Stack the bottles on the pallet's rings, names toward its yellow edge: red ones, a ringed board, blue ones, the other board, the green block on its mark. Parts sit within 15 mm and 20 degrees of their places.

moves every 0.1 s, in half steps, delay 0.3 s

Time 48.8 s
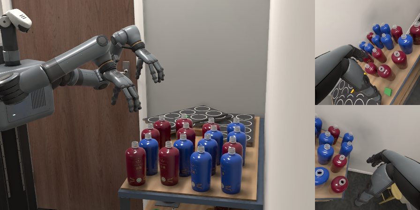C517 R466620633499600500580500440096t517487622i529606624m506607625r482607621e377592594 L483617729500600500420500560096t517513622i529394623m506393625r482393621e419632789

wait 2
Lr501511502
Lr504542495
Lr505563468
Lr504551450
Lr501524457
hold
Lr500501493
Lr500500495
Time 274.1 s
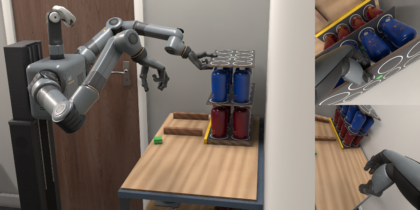C517 R493610657500600500592500540041t517518624i526575625m506575625r487540567e420620600 L567606779598482495482402499006t517466624i524443624m506443624r486457556e441570815

Lm500493500r500503506
Li500497500m500497501r500502506
L497500500r500501505
L484500502r500500504
L470500502500500503500t500502500i500498500m500498500
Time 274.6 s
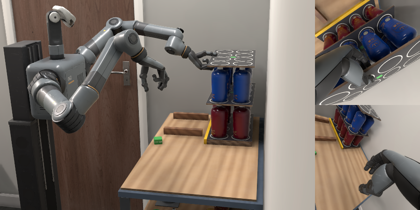C517 R493610657500600500592500540041t517518624i526575625m506575625r487540567e420620600 L567606779598482495482402499020t517472624i525435624m506435624r487460562e441570815

L449498504500500506500t500508500i501492500m500492500
L435498504500500508500t500502500i500498500m500498500
L431504502499500516500t500505500i501494500m500494500
L431516500496500521500t500501500i500499500m500499500
L432538493489502528500t500507500i501493500m500493500
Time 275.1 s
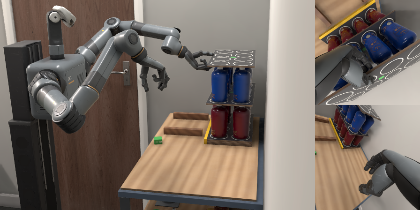C517 R493610657500600500592500540041t517518624i526575625m506575625r487540567e420620600 L559606779599485495485401499029t517476624i526431624m506430625r487460566e434572822

L432560487482504536500t500502500i500499500m500499500
L433576483475504537500t500506500i501494500m500494500
L435586481471504536500t500510500i501491500m500490500
L436588480465504536500t500511500i501490500m500490500
L437588475458504535500t500507500
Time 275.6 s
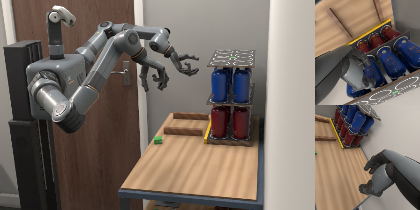C517 R493610657500600500592500540041t517518624i526575625m506575625r487540567e420620600 L540617778599510493510401509038t517481624i526426625m506426625r487460566e426579831

L437582470451502533500
L441570466444498532500i500499500
L451554464437492528500
L461540465435486524500
L478526473437478519500e476534516
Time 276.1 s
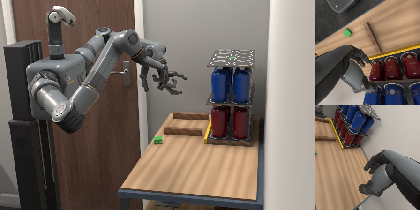C517 R493610657500600500592500540041t517518624i526575625m506575625r487540567e420620600 L522641770591536481541420543059t516491624i527416625m506416625r487460566e419587837

L494518483437470517500
L510514493439464514500
L521518504445458514500
L528528508451454519500
L531538508457452525500
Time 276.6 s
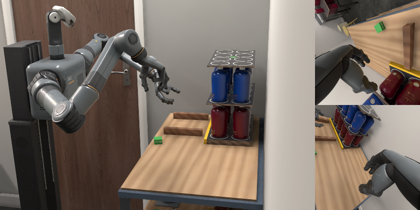C517 R493610657500600500592500540041t517518624i526575625m506575625r487540567e420620600 L515650763588541475539469587059t516491624i527415625m506416625r487460566e414597841

L528552505464452532500
L523562497469456540500
L510568481477466550500
L495566470482474555500
L483552466489484551500e559450485
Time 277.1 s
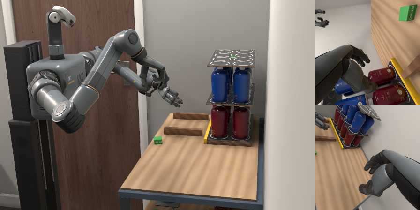C517 R493610658500600500592500540041t517518624i526575625m506575625r487540567e420620600 L523661765583555493499514599059t516491624i527415625m506416625r487460566e416615842

L473536465495494545500e551450482
L466526464498500542500e542458485
L456518460502506544500e537470485
L447510454502512544500e535484484
L433502452504516545500e531494485
